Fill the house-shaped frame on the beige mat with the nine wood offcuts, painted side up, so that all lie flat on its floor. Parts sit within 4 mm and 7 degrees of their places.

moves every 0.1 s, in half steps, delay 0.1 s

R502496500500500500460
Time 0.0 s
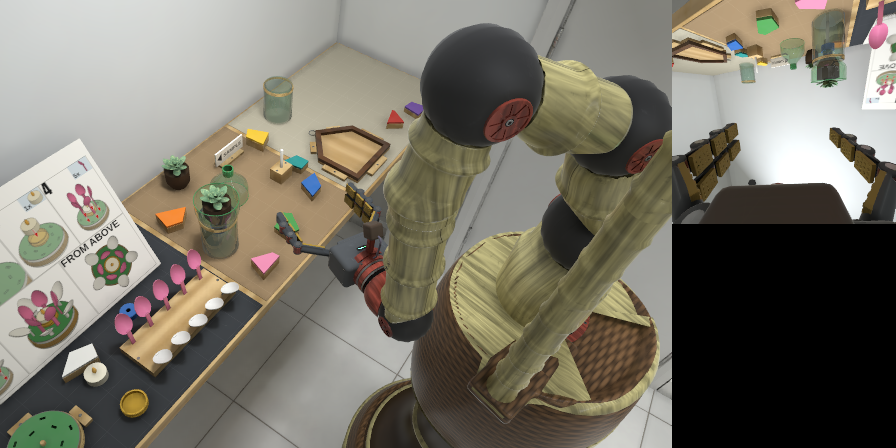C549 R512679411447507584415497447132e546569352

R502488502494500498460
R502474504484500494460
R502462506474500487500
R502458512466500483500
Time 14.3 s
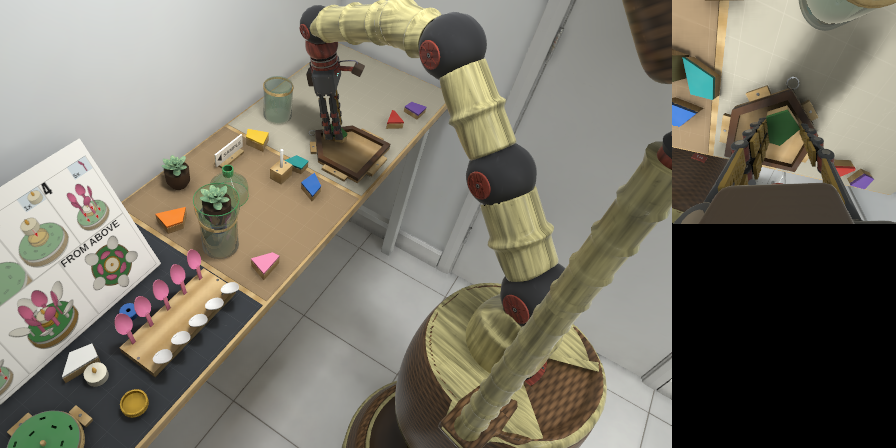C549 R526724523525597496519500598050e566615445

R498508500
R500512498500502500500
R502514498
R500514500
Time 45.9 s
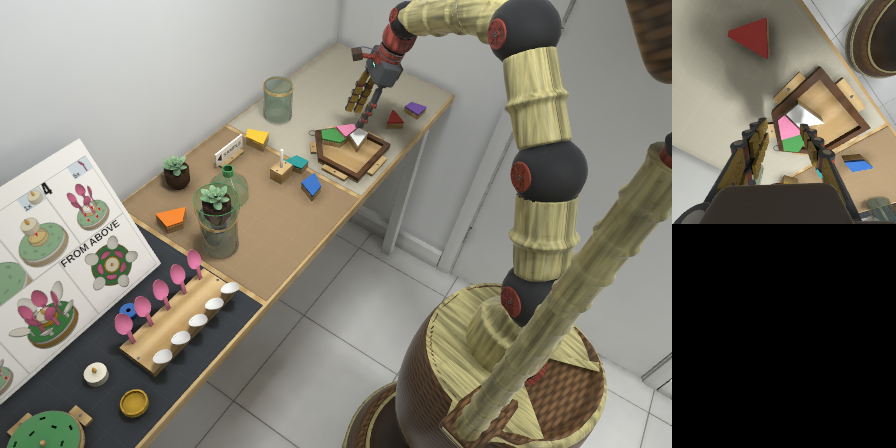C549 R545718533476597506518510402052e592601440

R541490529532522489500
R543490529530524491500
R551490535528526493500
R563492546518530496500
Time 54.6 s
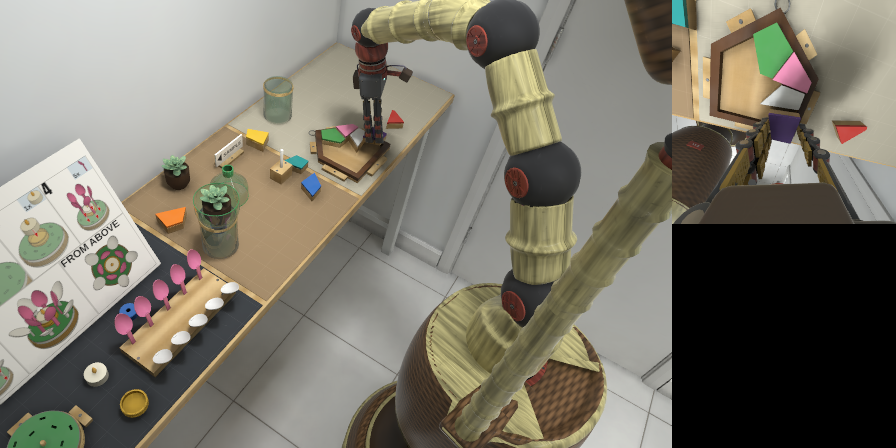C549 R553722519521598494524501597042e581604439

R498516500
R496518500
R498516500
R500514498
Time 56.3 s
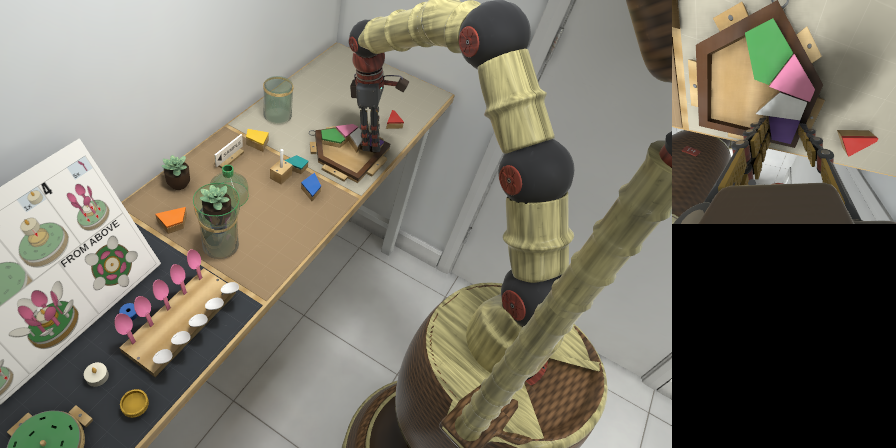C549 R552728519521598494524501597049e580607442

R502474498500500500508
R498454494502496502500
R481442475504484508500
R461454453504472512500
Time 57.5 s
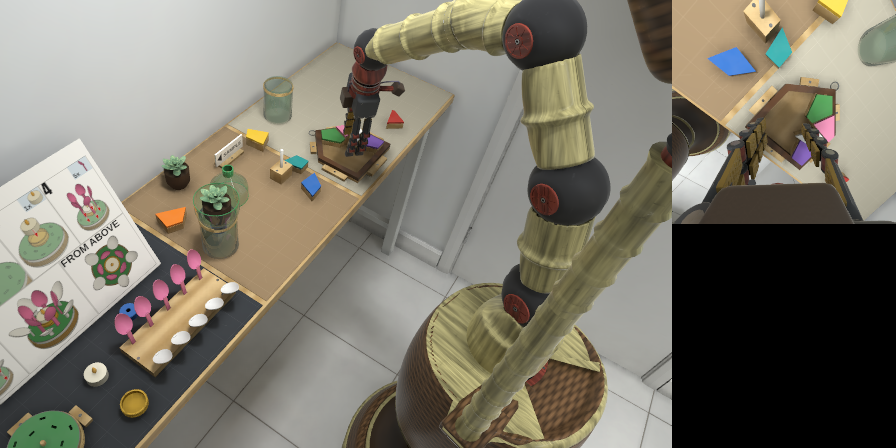C549 R531716497494598516462482591057e587589415

R446494437496440494500
R450496441490444490500
R451500443486450486500
R453500443484454486500
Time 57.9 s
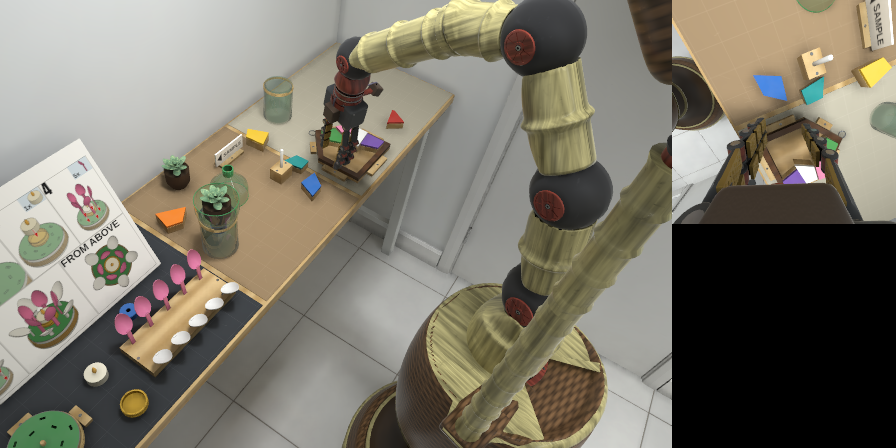C549 R521716485497600508429492570057e583589412

R452504439484456488500
R452508441486460494500
R461520451492470498500
R475526469496482500500
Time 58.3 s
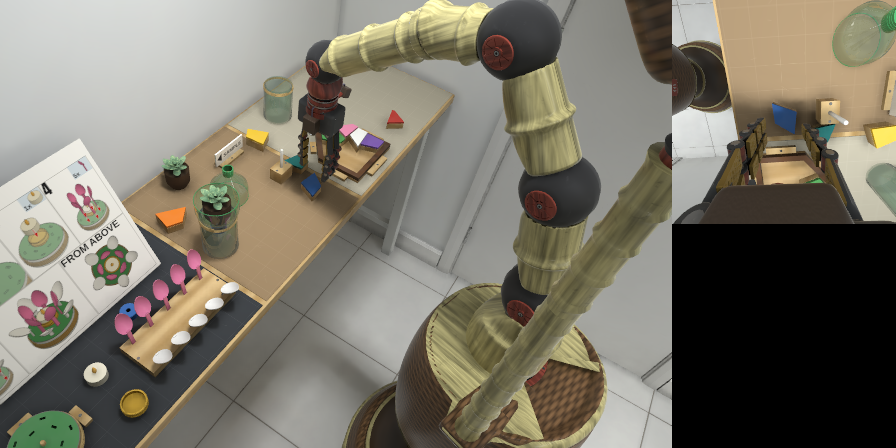C549 R512718475501600501415500552057e576591412

R490520484498492502500
hold
hold
R502494500500500500500
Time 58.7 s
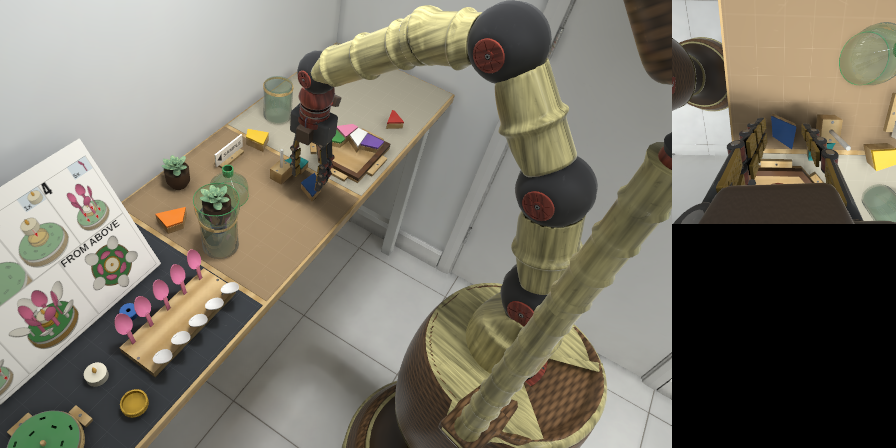C549 R511721473500600500413500549057e575592413

R502496500
hold
R502504500500500500503
R502516500
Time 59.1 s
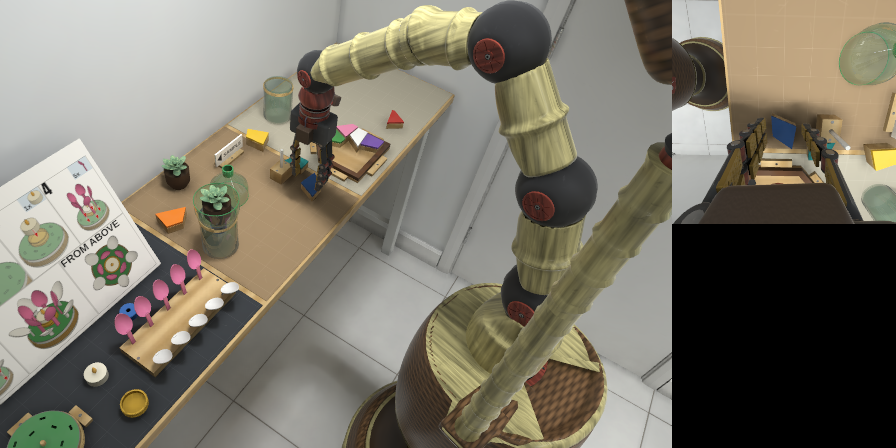C549 R511721473501600500413501549057e574592413

R502526500
R502530500
R502528500
R504524500
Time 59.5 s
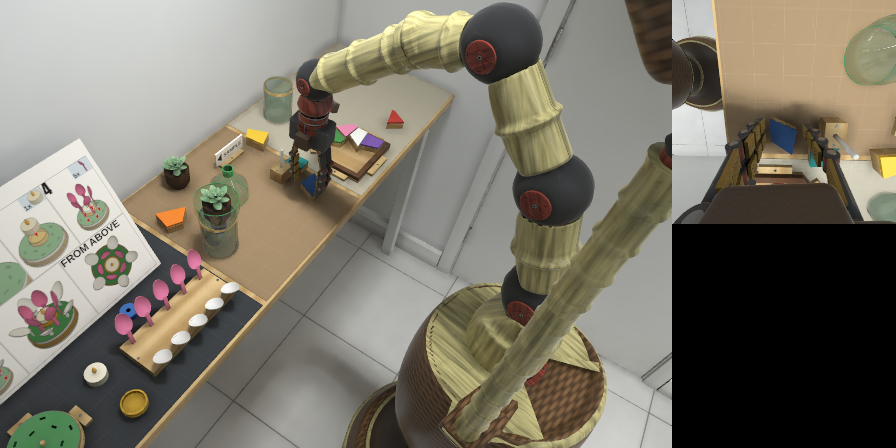C549 R510727474501600500413501549060e572595415

R502516500
hold
hold
hold
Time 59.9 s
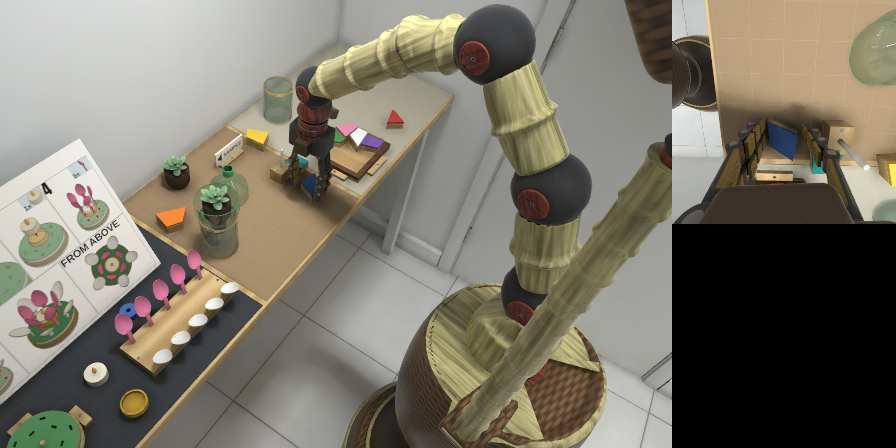C549 R510730474501600500413501549060e571595416

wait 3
R504496500
hold
hold
R504498500498500500500
hold
hold
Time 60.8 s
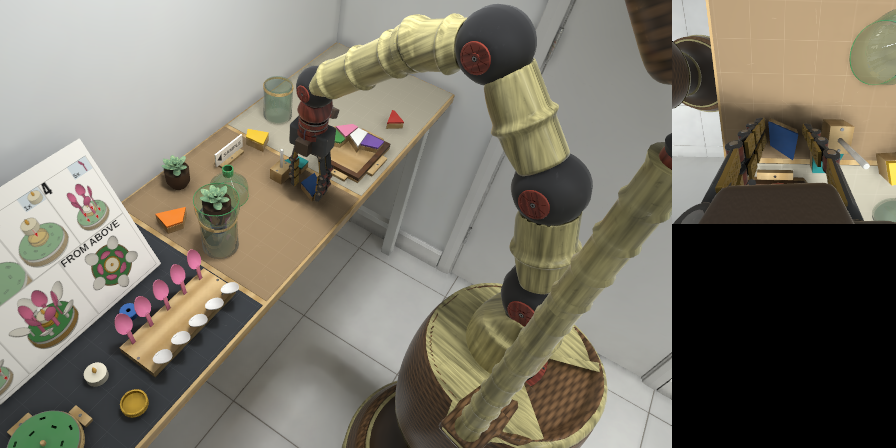C549 R511730474501600499413501549060e571596416

R502496500500500502480
hold
hold
hold
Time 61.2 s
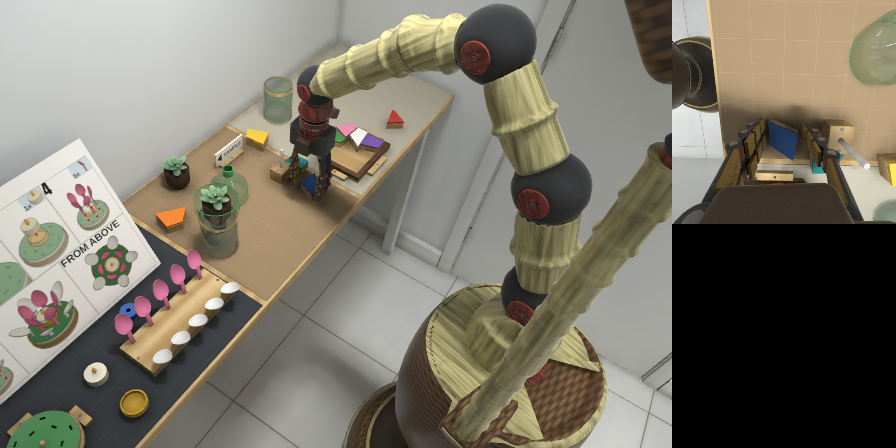C549 R511730474500600499413501549060e572595416

hold
hold
hold
hold
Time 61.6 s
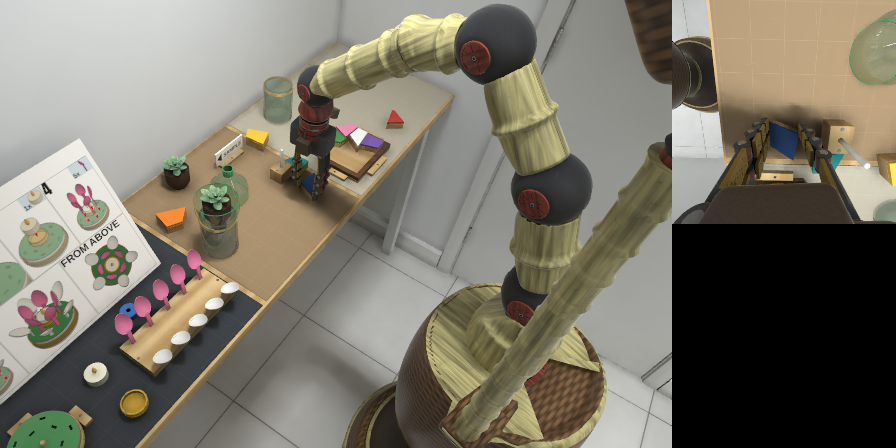C549 R511730474500600499413501549046e572595416

hold
hold
R502496500500500500492
hold
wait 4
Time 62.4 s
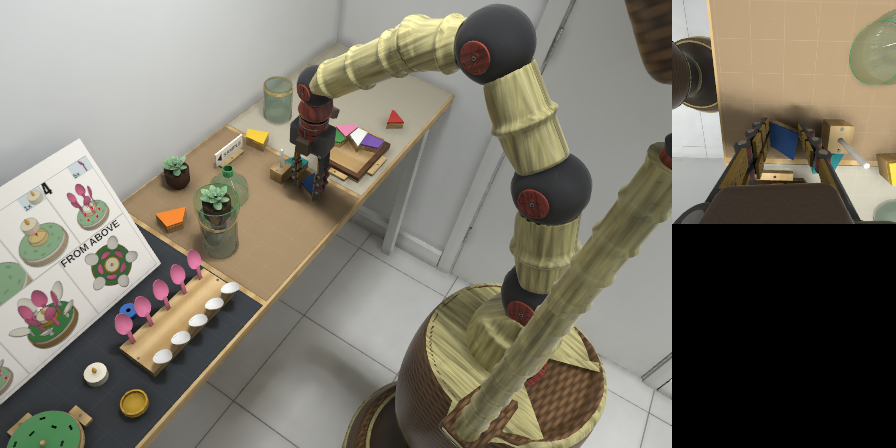C549 R511730474501600499413501549045e571596416

hold
R506476504502500500500
R510454510504498502500
R519440527512498510500
R531446543520498519500
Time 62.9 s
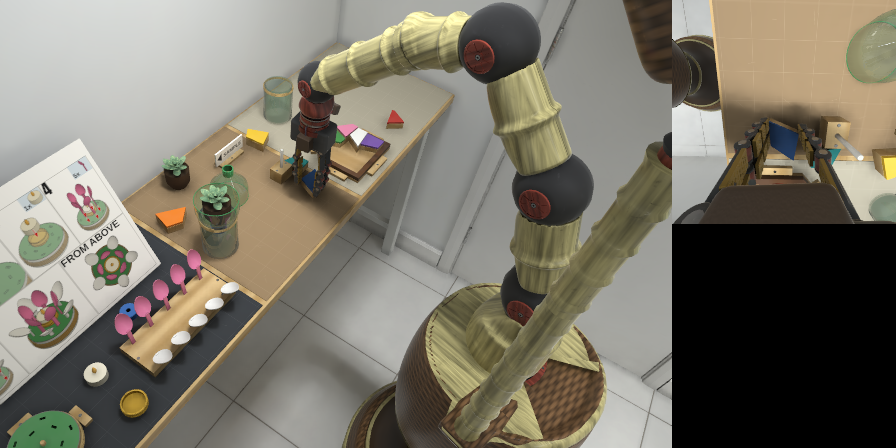C549 R512723476498600503412497548045e576592413

R539458555525498523500
R540466559526498519500
R546474569518496508500
R552480577506496498500
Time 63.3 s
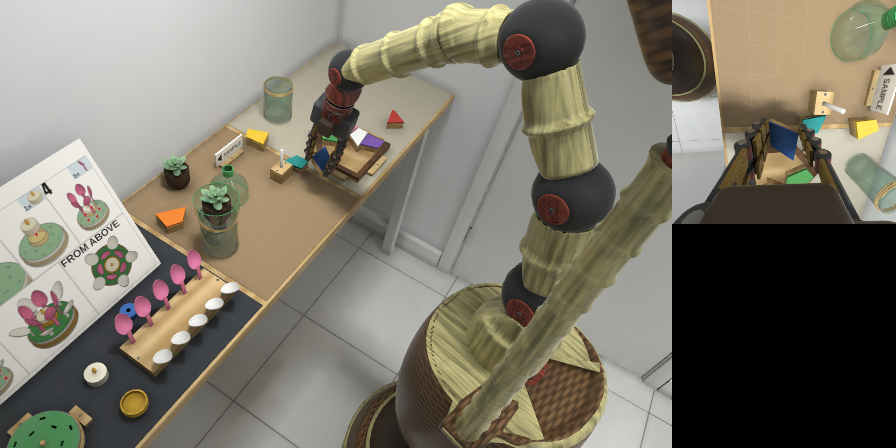C549 R519716486485597517413479545045e586588409

R550490575490496488500
R544496563479498479500
R541500555477498477500
R541506551478498481500
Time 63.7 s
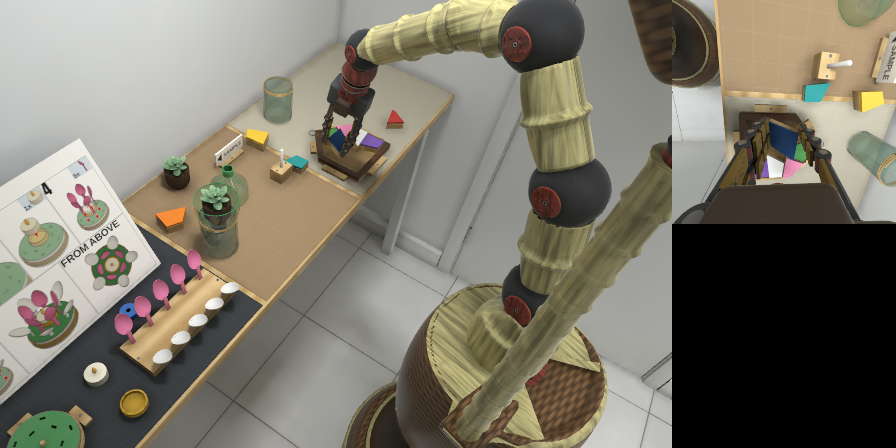C549 R529715502496600506410494544045e583593421

R533516541486498490500
R523522529
R512514512
R504502502
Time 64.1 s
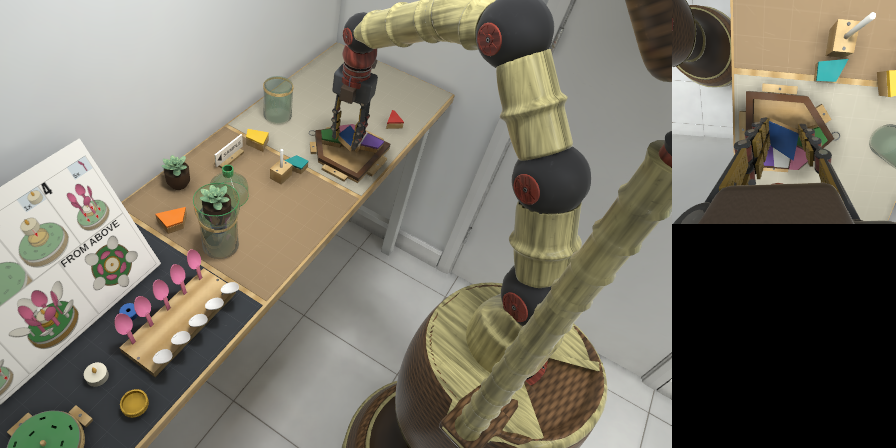C549 R534719509500600500410501543045e582597429

hold
hold
hold
hold
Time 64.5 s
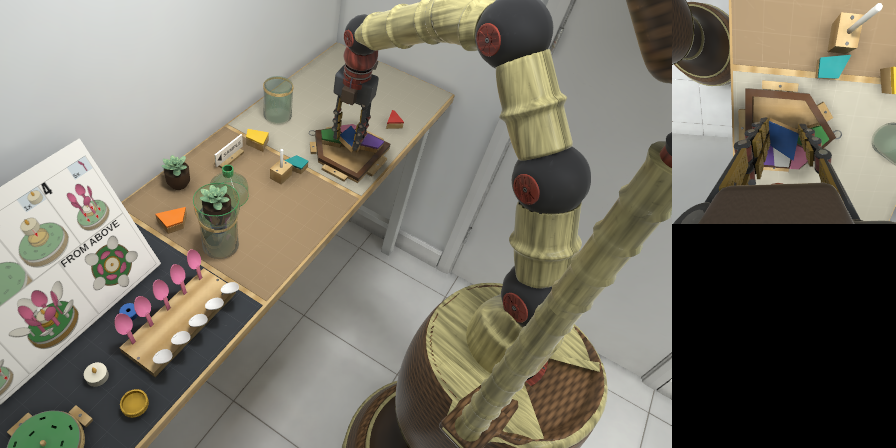C549 R534719509501600500410500543045e582597429

hold
hold
R500496498
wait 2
R502498498
hold
R502500498
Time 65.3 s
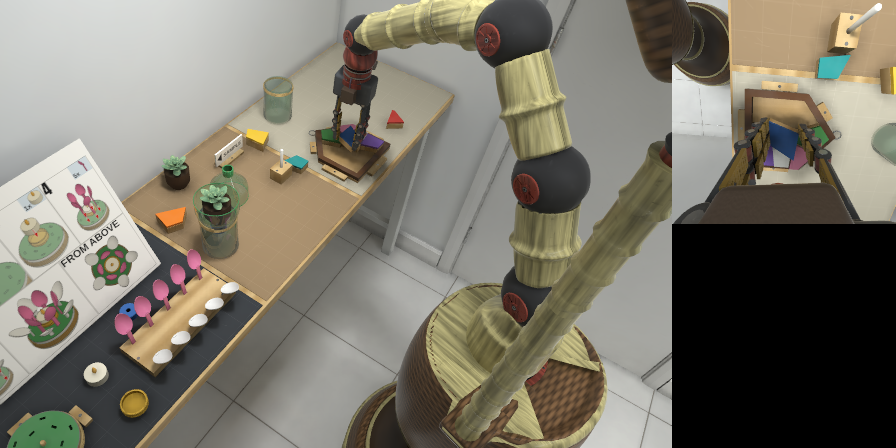C549 R534719508501600500410500543045e582597429

R502502498498500498500
R502510496
R500520498
R502524498
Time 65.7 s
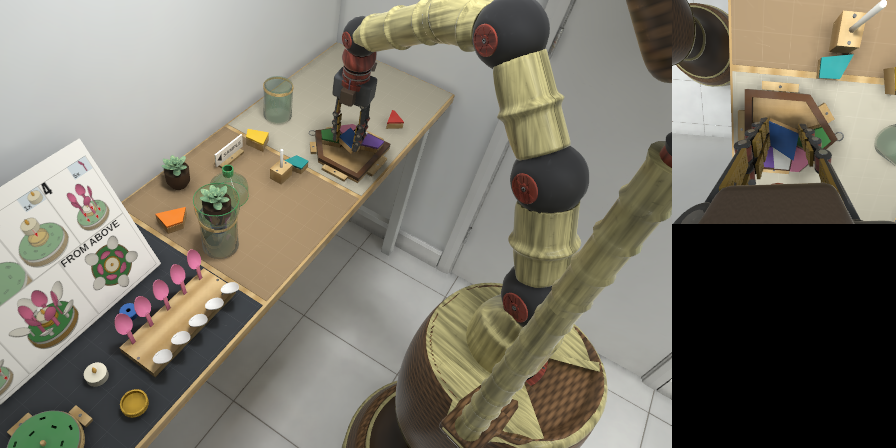C549 R534722508502600499410502543045e581599431

R502516498
R502510498
R502510498
R502514500
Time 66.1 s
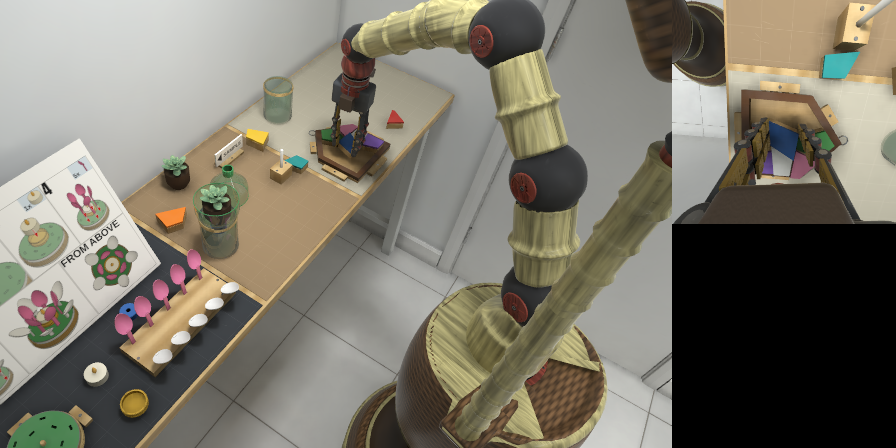C549 R534725508501600499410502543045e580600432

R502514504
R502508504
R502502502
hold
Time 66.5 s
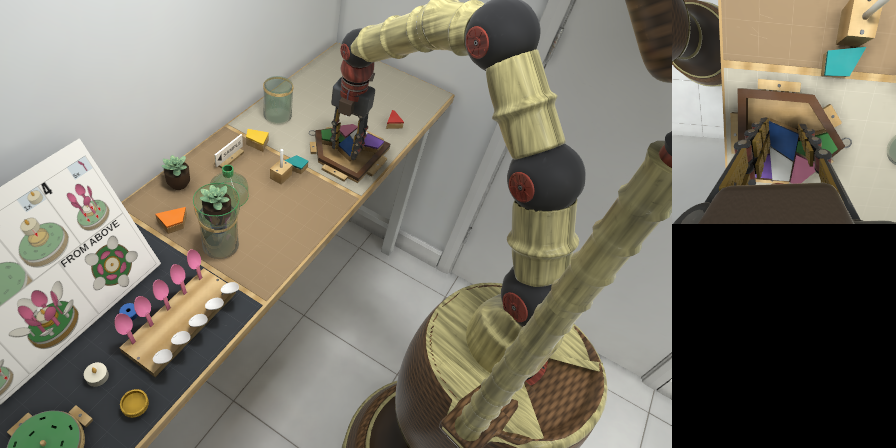C549 R534728509501600499410502543045e579601433

hold
R502498498500500500510
R502498498500500500507
hold
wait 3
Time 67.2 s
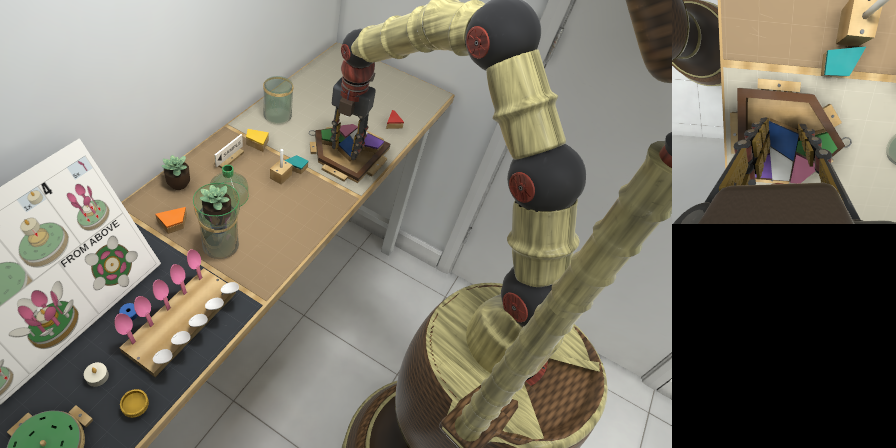C549 R534728509501600499410501543050e579601433

hold
hold
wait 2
R496472498500502500505
R488448494502506502500
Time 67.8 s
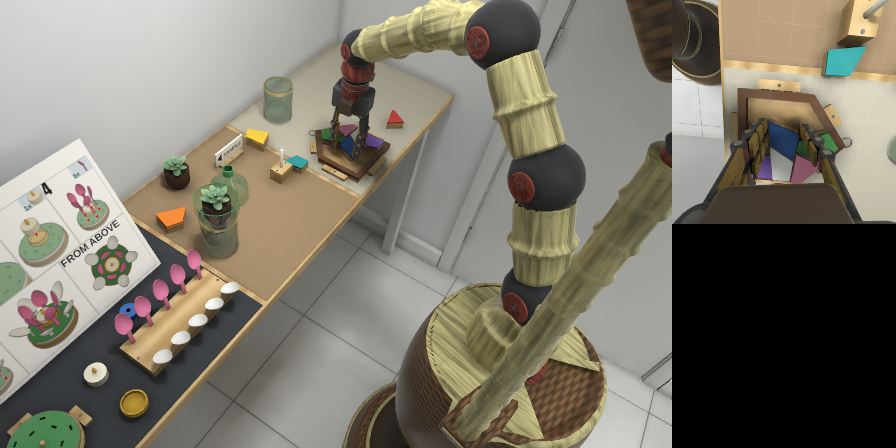C549 R533725509501600499410502544053e580601433

R462440483508518506500
R439456468512530510500
R417472460510540510500
R409482458504544506500
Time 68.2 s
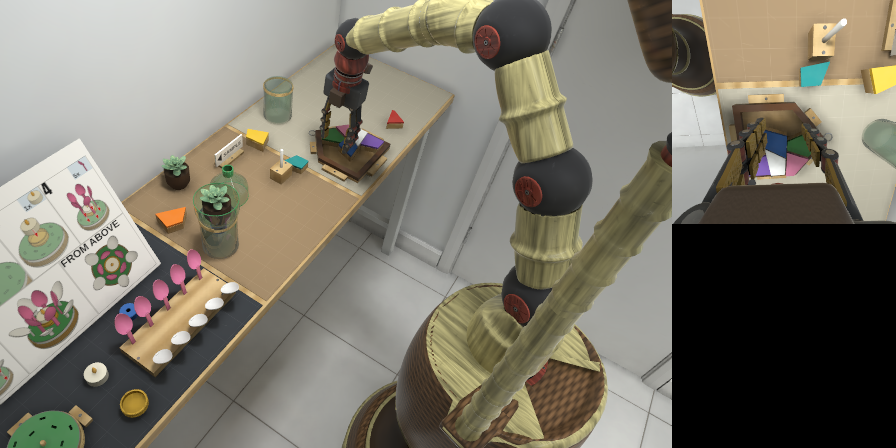C549 R520717503496600506422493563058e579596425

R413494460494542500500
R425502466486536494500
R445514475488526494500
R462522481494516498500
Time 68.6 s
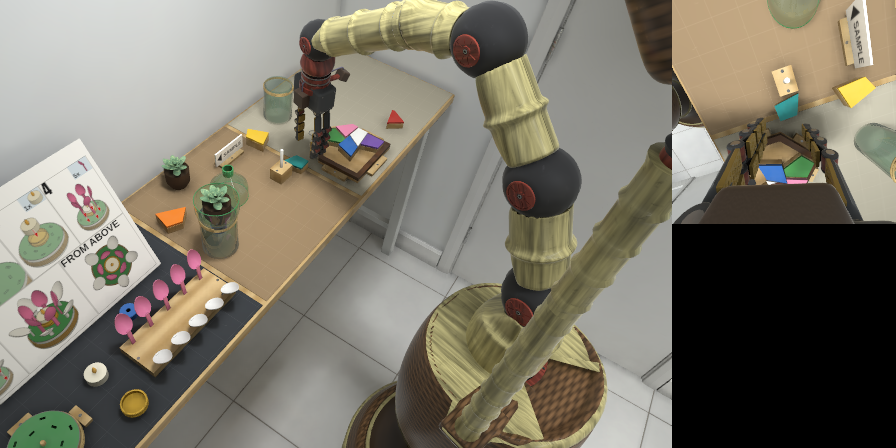C549 R507718497501600501438500578058e569600426

R482516488
hold
R502496500
hold
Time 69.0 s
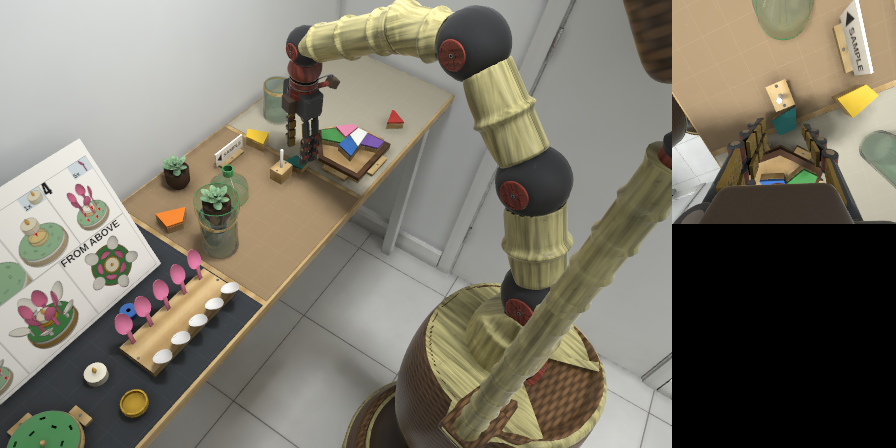C549 R504721495501600500440500580058e568602426

hold
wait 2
R504496502
hold
hold
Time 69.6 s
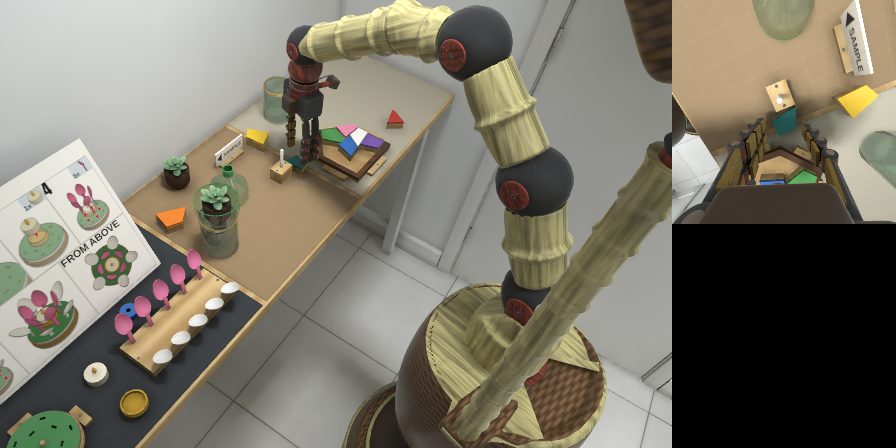C549 R504721496501600500440500580058e568602426

hold
R502510500498500500500
R502522500
R504532500
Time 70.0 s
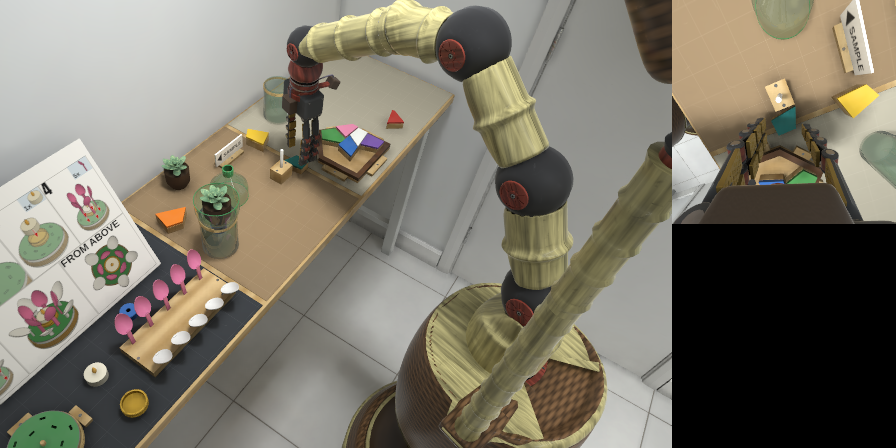C549 R504723496501600499440501580058e567603427

R504530498
R504526498
R502520498500502500500
R502510500
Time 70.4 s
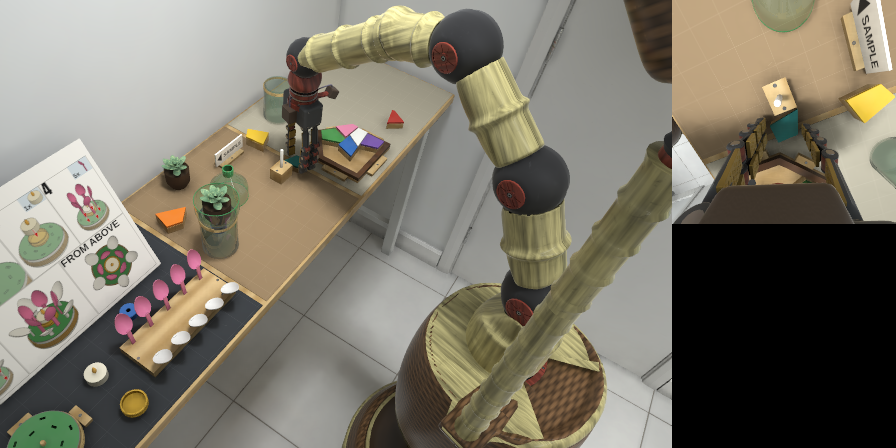C549 R504729496501600499440501580058e565605429

R502502500500500500500
hold
hold
R502496500500500500482
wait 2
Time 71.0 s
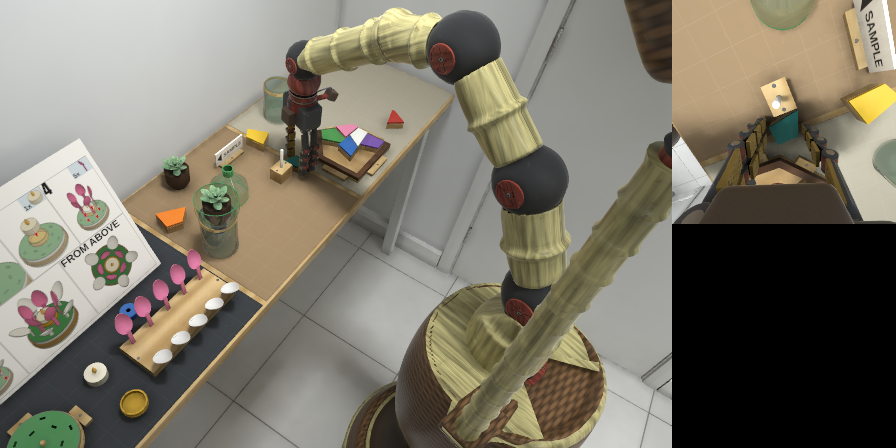C549 R504730496501600499440501580057e565605429

hold
hold
hold
hold
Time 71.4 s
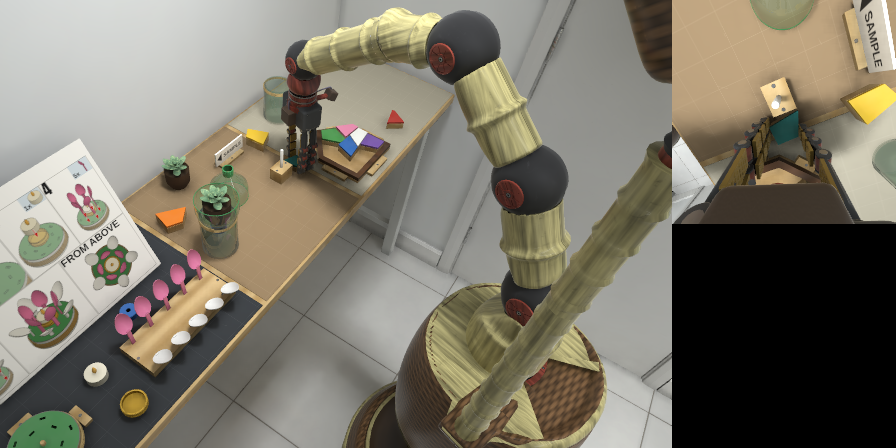C549 R504730496501600499440501580045e565605429

R504496498500500500492
hold
hold
hold
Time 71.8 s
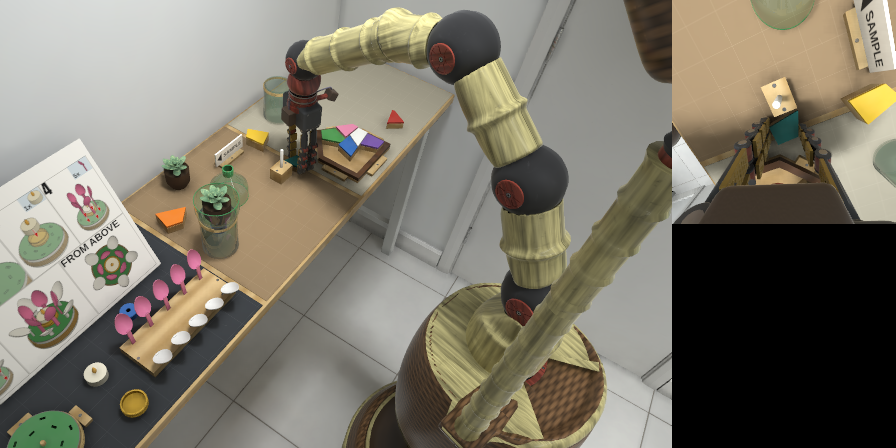C549 R504730496501600499440501580045e565605429

hold
hold
hold
R502474500
R504450500500502502500
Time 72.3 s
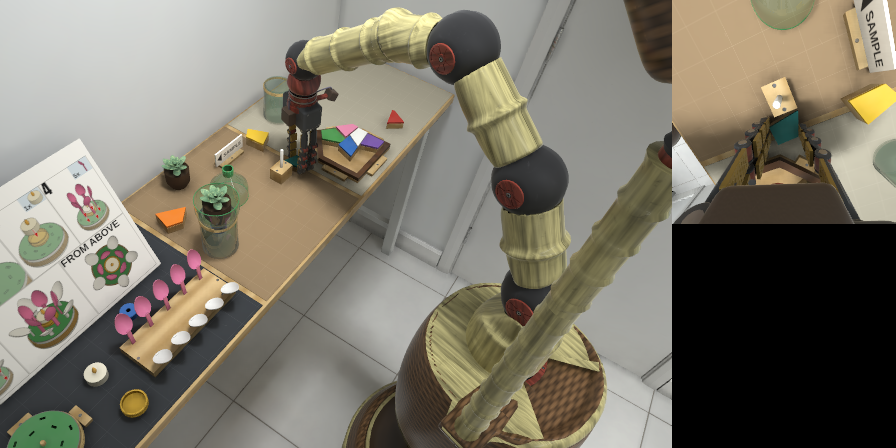C549 R504730496501600499440501580045e565605429

R518434500502516504500
R536440501504530504500
R546458503508544508500
R548478503512554514500
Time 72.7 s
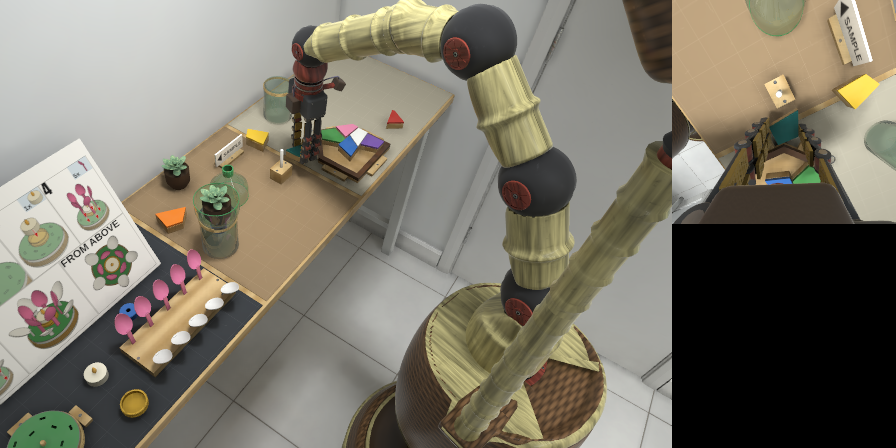C549 R508718496499600502452498588045e573598423

R548492503514560518500
R548492503514562518500
R550494503508568516500
R554496503500574514500
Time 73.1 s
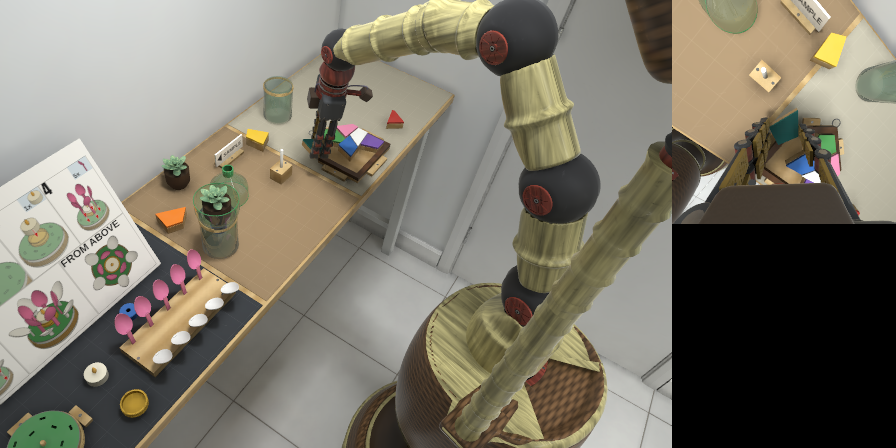C549 R517717497489599513493486599045e582592416

R554498503492576510500
R554498503486576504500
R550498501482570498500
R548498501478562493500
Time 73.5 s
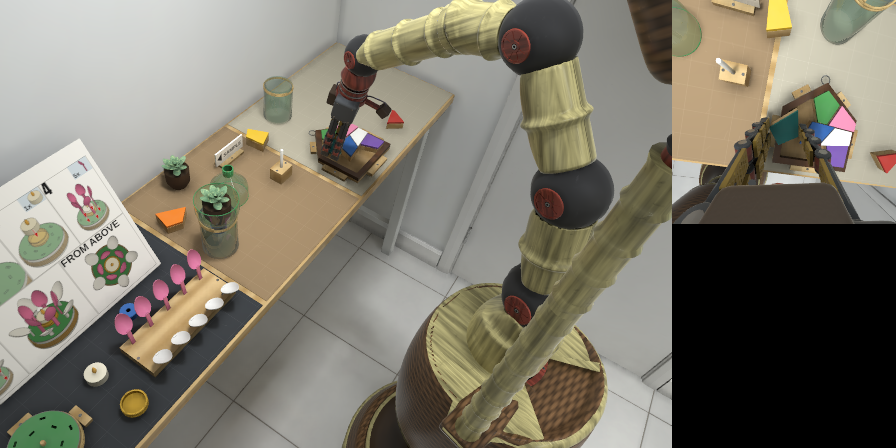C549 R529717498492599512550494586045e586591416

R548502499478558489500
R550508499480554489500
R544514501488544494500
R534518499494532498500
